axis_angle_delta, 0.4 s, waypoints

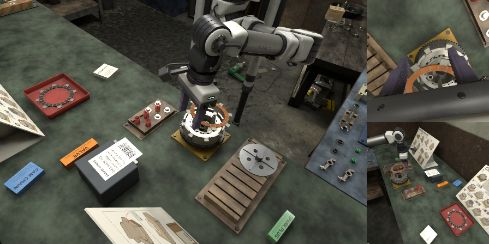R 762 37 147, 9 -8 -99, -65 -76 0, 61. Base. Camera 1192 152 610, -64 -20 -74, -36 93 7

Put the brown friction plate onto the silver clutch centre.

position: -1.2 -1.4 -5.0; rotation: 0.64 0.74 -0.22 6.9; gripper: 5.1
base: 0.0 0.0 0.0
